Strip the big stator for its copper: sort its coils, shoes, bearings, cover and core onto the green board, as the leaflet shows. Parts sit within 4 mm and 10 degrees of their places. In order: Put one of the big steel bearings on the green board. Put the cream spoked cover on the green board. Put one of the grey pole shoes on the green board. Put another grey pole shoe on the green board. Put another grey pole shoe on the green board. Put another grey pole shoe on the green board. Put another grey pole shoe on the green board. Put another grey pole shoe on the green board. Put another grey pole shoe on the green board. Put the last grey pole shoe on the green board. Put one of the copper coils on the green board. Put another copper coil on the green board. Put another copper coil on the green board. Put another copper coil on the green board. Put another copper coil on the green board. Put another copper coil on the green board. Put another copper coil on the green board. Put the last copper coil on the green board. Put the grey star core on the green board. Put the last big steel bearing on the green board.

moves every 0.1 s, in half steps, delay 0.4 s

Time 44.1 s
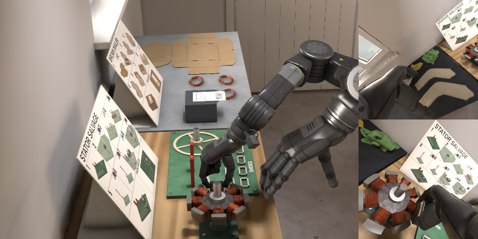C527 R513711570500600500400500502018t515524624i515570625m506544565r490541557l478540553e586653632 L546644466501600500600499502096t515512623i521394624m504394625r487393622l472396602e613643421

R529498494500542500500
R529498492500544500500
R529500490500544500500
R527498488500544500500
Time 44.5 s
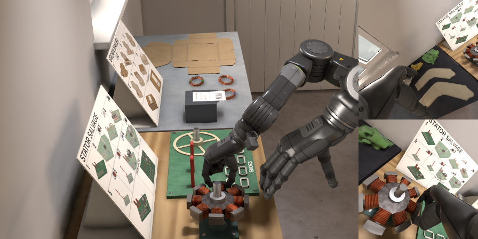C527 R515710570500600500401500517018t515524624i515570625m506545563r490542557l478541552e586652631 L546644466501600500600499502096t515512623i521394624m504394625r487393622l472396602e613643421

R525498486500542498500
R523498486500542498500
R523500484500542500500
R524498482500542500500
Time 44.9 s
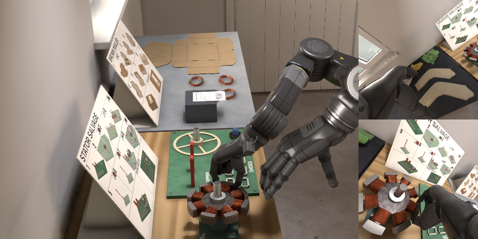C527 R519710568499600500409500541018t515524624i515570625m506545563r490542556l478542551e584649625 L546644466501600500600499502096t515512623i521394624m504394625r487393622l472396602e613642421

R522498482500544500500
R520498482500540498500
R515500483500536500500
R511494487500526500500
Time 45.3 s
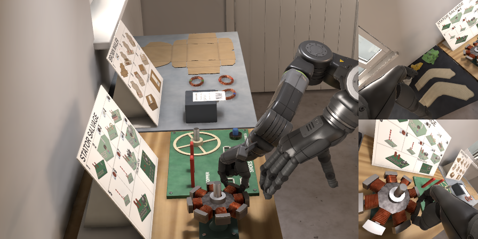C527 R524710565500600500426500567018t515524624i515570625m506545563r490542556l478542551e581648617 L546644466501600500600499502096t515512623i521394624m504394625r487393622l472396602e613642421

R506488494
R504476500
R504466502
R504462502500500500500
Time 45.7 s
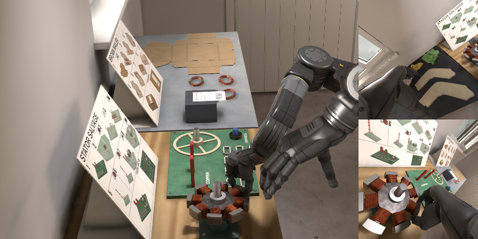C527 R528710561500600500446500584018t515524624i515570625m506545563r490542556l478542551e579649609 L546644466501600500600499502096t515512623i521394624m504394625r487393622l472396602e613642421

R502466500
R502472504
R501480510e506482500
R500484530e513470515
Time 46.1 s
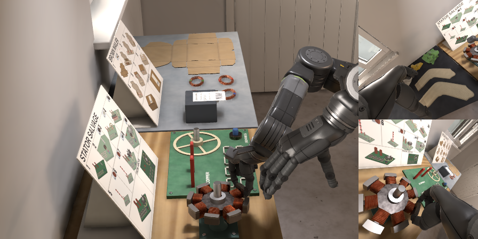C527 R528707561500600500452500588018t515524624i515570625m506545563r490542556l478542551e579647607 L546644466501600500600499502096t515512623i521394624m504394625r487393622l472396602e613642421

R497488558500504500500e517474533
R497496590500508500500e521488564
R497510614500514500500e518504574
R496520624500520500500
